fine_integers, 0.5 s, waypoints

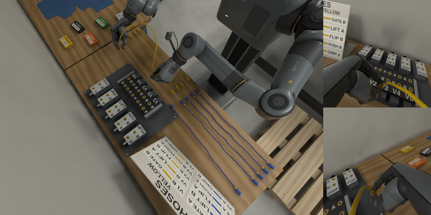R 571 -345 151, 42 51 -75, 65 -75 -15, 0, tips 17 35 123, 24 58 125, 6 45 63, -14 42 56. L 541 -96 151, 28 -61 -74, -81 -57 16, 0, tips 12 -37 123, 24 -57 125, 6 -45 63, -14 -43 57. Base. Camera 729 240 754, -18 -29 -94, -78 62 -5
57107,-34528,15069,-24899,-8468,-8470,26,1686,3486,12301,2449,5818,12497,560,4505,6314,-1350,4225,5643,54145,-9639,15124,23101,-11164,7683,0,1207,-3684,12285,2439,-5720,12523,560,-4511,6328,-1358,-4309,5662,0,0,0

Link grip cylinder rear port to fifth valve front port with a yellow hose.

64468,-31952,14081,-24463,-8933,-8072,0,1986,4786,11901,2349,4419,11897,560,4507,6305,-1350,4325,5642,55812,-8403,15103,23102,-11163,7680,4,1614,-4676,12008,2334,-4670,12122,560,-4513,6319,-1349,-4318,5664,4,0,-3
